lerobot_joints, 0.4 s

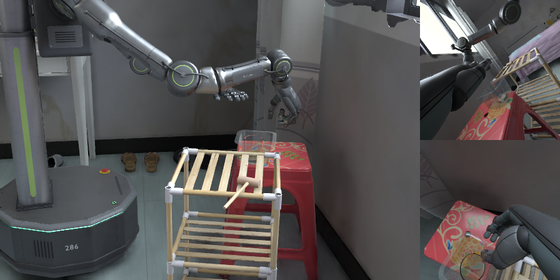R joints 42 31 58 41 -87 28, 759 -398 636, -28 49 -83, 84 -30 -45, 24, tips 18 35 148, 28 77 149, 8 77 149, -12 48 79, -25 47 71. L joints 42 -6 42 76 -73 -95, 665 -126 571, 0 -62 -79, 0 79 -62, 35, tips 66 -123 88, 32 -171 115, 5 -182 121, -21 -173 116, -48 -146 101. Torso joints 538. Camera -9 -1998 1205, 29 89 -35, 95 -30 1
{"right_j1.pos": 42.5, "right_j2.pos": 31.1, "right_j3.pos": 58.2, "right_j4.pos": 41.0, "right_j5.pos": -86.6, "right_j6.pos": 28.2, "right_grip.pos": 21, "right_thumb_x.pos": 17.6, "right_thumb_y.pos": 34.8, "right_thumb_z.pos": 148.1, "right_index_x.pos": 28.0, "right_index_y.pos": 76.6, "right_index_z.pos": 149.5, "right_middle_x.pos": 7.5, "right_middle_y.pos": 77.2, "right_middle_z.pos": 149.0, "right_ring_x.pos": -11.6, "right_ring_y.pos": 47.9, "right_ring_z.pos": 78.7, "right_little_x.pos": -25.5, "right_little_y.pos": 46.7, "right_little_z.pos": 70.6, "left_j1.pos": 42.1, "left_j2.pos": -6.1, "left_j3.pos": 41.7, "left_j4.pos": 76.4, "left_j5.pos": -72.5, "left_j6.pos": -94.6, "left_grip.pos": 31, "left_thumb_x.pos": 65.8, "left_thumb_y.pos": -123.4, "left_thumb_z.pos": 88.3, "left_index_x.pos": 32.1, "left_index_y.pos": -170.7, "left_index_z.pos": 115.1, "left_middle_x.pos": 4.9, "left_middle_y.pos": -182.0, "left_middle_z.pos": 120.9, "left_ring_x.pos": -20.9, "left_ring_y.pos": -172.5, "left_ring_z.pos": 116.1, "left_little_x.pos": -47.6, "left_little_y.pos": -146.1, "left_little_z.pos": 100.8, "t1.pos": 538.4}

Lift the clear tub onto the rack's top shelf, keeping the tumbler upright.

{"right_j1.pos": 43.8, "right_j2.pos": 32.8, "right_j3.pos": 61.9, "right_j4.pos": 42.4, "right_j5.pos": -91.2, "right_j6.pos": 30.7, "right_grip.pos": 22, "right_thumb_x.pos": 17.5, "right_thumb_y.pos": 34.5, "right_thumb_z.pos": 148.1, "right_index_x.pos": 28.0, "right_index_y.pos": 76.8, "right_index_z.pos": 149.5, "right_middle_x.pos": 7.5, "right_middle_y.pos": 77.3, "right_middle_z.pos": 149.0, "right_ring_x.pos": -11.7, "right_ring_y.pos": 48.0, "right_ring_z.pos": 78.9, "right_little_x.pos": -24.4, "right_little_y.pos": 46.7, "right_little_z.pos": 70.1, "left_j1.pos": 42.2, "left_j2.pos": -6.2, "left_j3.pos": 41.0, "left_j4.pos": 76.6, "left_j5.pos": -72.3, "left_j6.pos": -95.3, "left_grip.pos": 31, "left_thumb_x.pos": 65.7, "left_thumb_y.pos": -123.3, "left_thumb_z.pos": 88.3, "left_index_x.pos": 32.0, "left_index_y.pos": -171.0, "left_index_z.pos": 114.4, "left_middle_x.pos": 4.8, "left_middle_y.pos": -182.1, "left_middle_z.pos": 120.9, "left_ring_x.pos": -20.8, "left_ring_y.pos": -172.0, "left_ring_z.pos": 116.7, "left_little_x.pos": -47.2, "left_little_y.pos": -146.5, "left_little_z.pos": 101.1, "t1.pos": 497.2}
